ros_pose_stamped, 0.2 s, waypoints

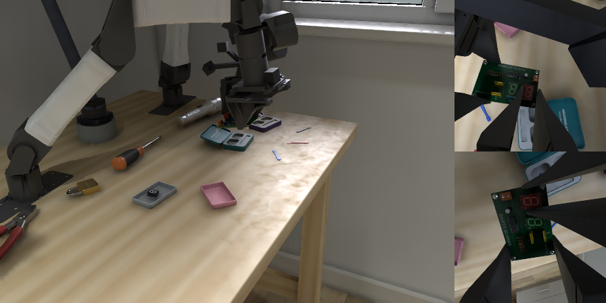R 415 11 99, 16 9 -98, 16 98 11, 59. L 358 39 104, 5 -68 -73, -95 19 -24, 20. Camera 733 -842 441, -36 83 -42, 92 39 -2
right_pose: {position: {x: 0.4150, y: 0.0107, z: 0.0988}, orientation: {x: 0.084, y: 0.992, z: 0.050, w: 0.076}}
right_gripper: {position: 0.0590}
left_pose: {position: {x: 0.3578, y: 0.0390, z: 0.1042}, orientation: {x: 0.555, y: -0.747, z: 0.307, w: 0.198}}
left_gripper: {position: 0.0200}

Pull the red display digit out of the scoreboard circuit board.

right_pose: {position: {x: 0.4135, y: 0.0108, z: 0.0988}, orientation: {x: 0.083, y: 0.992, z: 0.050, w: 0.076}}
right_gripper: {position: 0.0492}
left_pose: {position: {x: 0.3579, y: 0.0389, z: 0.1048}, orientation: {x: 0.557, y: -0.747, z: 0.304, w: 0.198}}
left_gripper: {position: 0.0086}
